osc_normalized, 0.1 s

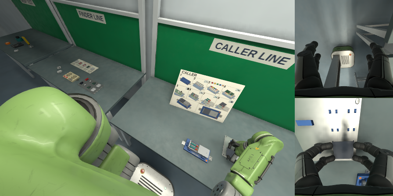R 488 -336 11, 0 0 -100, -100 1 0, 45, tips 18 -32 132, 18 29 131, -18 29 131, -18 -31 131. L 61 597 96, 0 0 -100, 99 -11 0, 126, tips 18 74 147, 18 -74 147, -18 -74 147, -18 74 147. Base. Camera 96 41 750, 53 33 -78, 52 -85 0

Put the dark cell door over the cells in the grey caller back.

[0.000, 0.000, 0.000, 0.000, 0.000, 0.000, 0.53, 0.000, 0.012, 0.001, 0.000, -0.013, -0.001, 0.000, -0.019, -0.001, 0.000, 0.019, -0.006, 0.000, 0.000, 0.000, 0.000, 0.000, 0.000, -1.00, 0.000, 0.000, 0.000, 0.000, 0.000, 0.000, 0.000, 0.000, 0.000, 0.000, 0.000, 0.000, 0.000, 0.000, 0.000]
